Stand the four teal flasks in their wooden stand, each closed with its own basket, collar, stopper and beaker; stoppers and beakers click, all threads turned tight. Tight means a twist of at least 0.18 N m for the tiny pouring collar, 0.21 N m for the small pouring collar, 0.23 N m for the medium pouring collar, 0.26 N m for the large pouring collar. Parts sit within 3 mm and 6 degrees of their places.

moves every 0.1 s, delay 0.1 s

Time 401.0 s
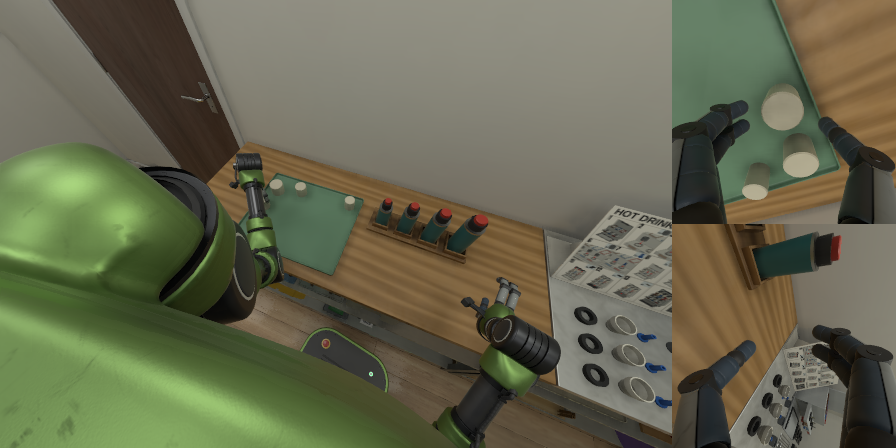C558 R609659289553546571527411537062t500460646i512539647m488539647e538655194 L419686403500600500441500581077t500547646i512453647m488454647e449650307 E531558

hold
L501499498
hold
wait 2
L500506499t500495500i500504500m500505500
L500513499
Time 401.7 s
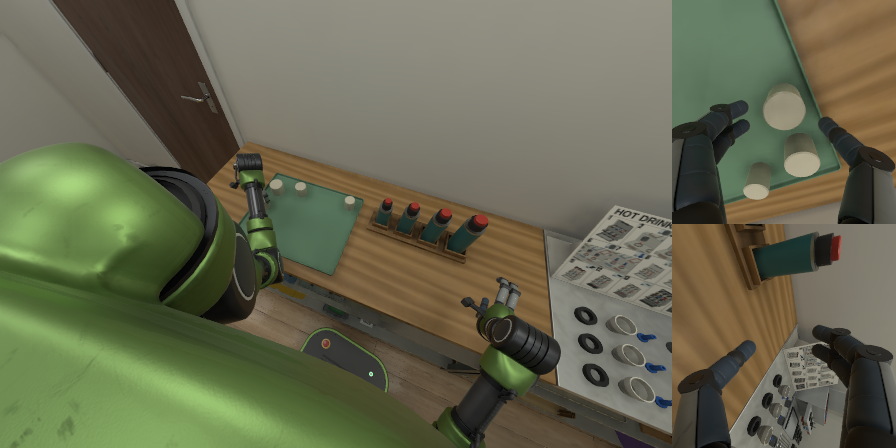C558 R609659289553546571527411537062t500460646i512539647m488539647e538655194 L419686403500600500441500581077t500547646i512453647m488454647e449650307 E531558

L500519499
L500519499t500495500i500504500m500505500
L500515499t500495500i500505500m500505500
L500510499t500495500m500505500
L500505499t500495500i500505500m500505500
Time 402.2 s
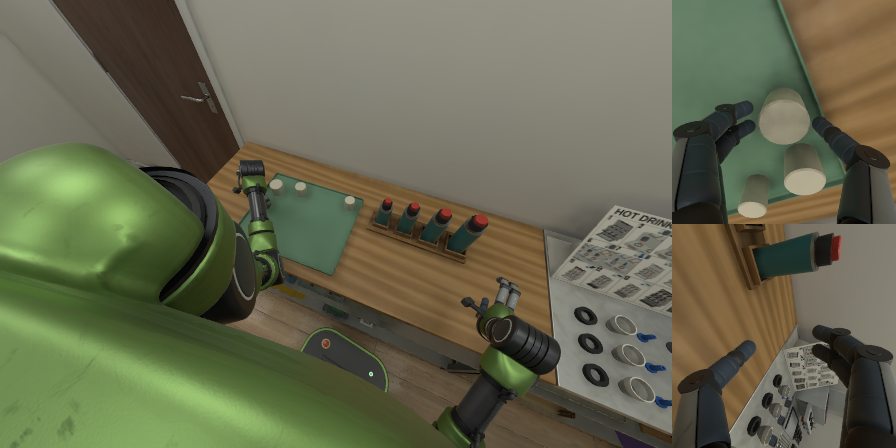C558 R609659289553546571527411537062t500460646i512539647m488539647e538655194 L419694403500600500441500581062t500540646i512459647m488461647e449651306 E531558

Lt500495500i500505500m500505500
Lt500495500i500505500m500505500
Lt500495500i500505500m500505500
Lt500495500i500506500m500505500
Lt500499500i500506500m500501500
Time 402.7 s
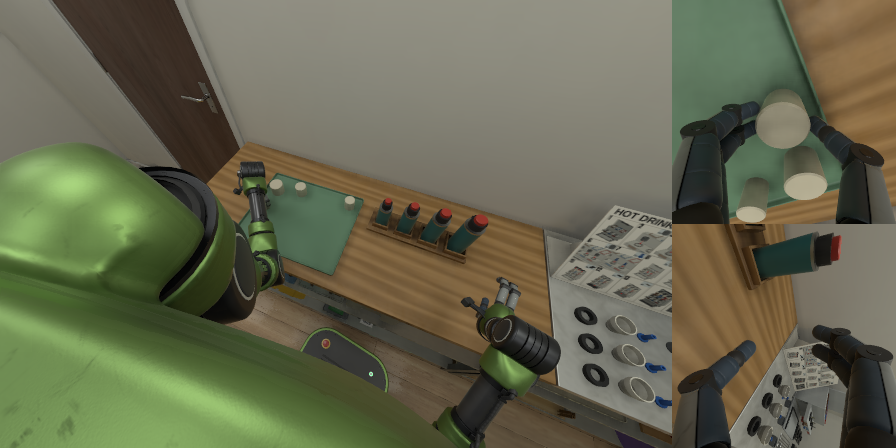C558 R609659289553546571527411537062t500460646i512539647m488539647e538655194 L419695403500600500441500581050t500533646i512466647m488467647e449651305 E531558

Lt500499499i500501499
L501498499t500487497i500509498m500509498
L501492499t500475492i500517495m500518495
L502484499t500468488i500524493m500525492
L508473497500499500500t500470489
L519466494500498500500i500525493m500525493
